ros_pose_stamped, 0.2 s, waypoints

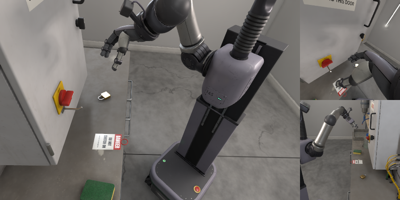R 502 -193 1265, 55 -11 -83, -34 -93 -10, 67, tips 13 -2 104, 20 76 105, 5 80 105, -9 34 56. Camera 765 151 1531, -59 -44 -68, -67 73 11
pose: {position: {x: 0.5018, y: -0.1926, z: 1.2651}, orientation: {x: 0.939, y: -0.182, z: 0.293, w: 0.001}}
gripper: {position: 0.0673}
thumb: {thumb_x: 0.0128, thumb_y: -0.0016, thumb_z: 0.1044}
index: {index_x: 0.0197, index_y: 0.0764, index_z: 0.1054}
middle: {middle_x: 0.0052, middle_y: 0.0802, middle_z: 0.1053}
ring: {ring_x: -0.0087, ring_y: 0.0337, ring_z: 0.0557}

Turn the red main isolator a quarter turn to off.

pose: {position: {x: 0.5089, y: -0.1931, z: 1.2303}, orientation: {x: 0.867, y: -0.319, z: 0.382, w: 0.026}}
gripper: {position: 0.0470}
thumb: {thumb_x: 0.0128, thumb_y: 0.0110, thumb_z: 0.1044}
index: {index_x: 0.0197, index_y: 0.0687, index_z: 0.1054}
middle: {middle_x: 0.0052, middle_y: 0.0684, middle_z: 0.1053}
ring: {ring_x: -0.0087, ring_y: 0.0337, ring_z: 0.0555}
